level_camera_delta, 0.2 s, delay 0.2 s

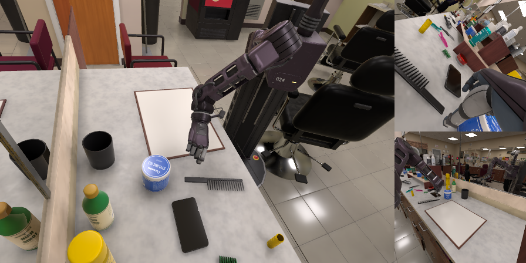R 89 538 404, -12 96 -25, 8 -24 -97, 30, tips 13 9 107, 13 67 92, 5 37 63, -8 33 56, -18 32 51. Camera 622, 12 71 69, 99 -17 0

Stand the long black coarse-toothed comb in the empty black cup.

R493541476521501489492t500507484i500495499m500500500r500500500l500500500
